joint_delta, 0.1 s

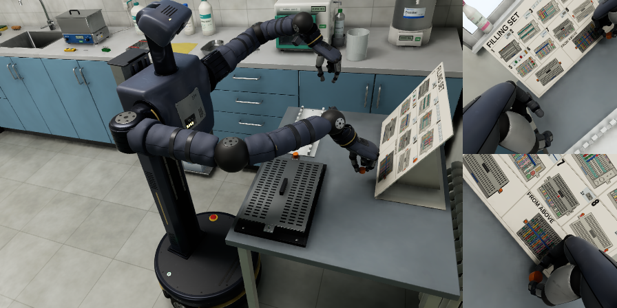R joints 87 -4 -91 54 67 -56 37, 667 128 933, 0 0 -100, 88 47 0, 5, tips 15 34 125, 15 63 125, 7 44 65, -10 41 58, -21 41 53. L joints 124 89 -101 119 83 -78 32, 455 399 1082, 0 0 -100, -100 0 0, 14, tips 15 -27 124, 15 -67 126, 7 -44 74, -10 -40 66, -21 -39 60. Torso joints 655. Base. Camera 834 -765 1707, -48 63 -61, 85 52 -13

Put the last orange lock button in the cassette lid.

R531545491568521484528495t500508498i501492498m500501499r500500500l500500500 L504496503497504494500501t501500500i500499500m500500500r500500500l500500499 T495 B500500500
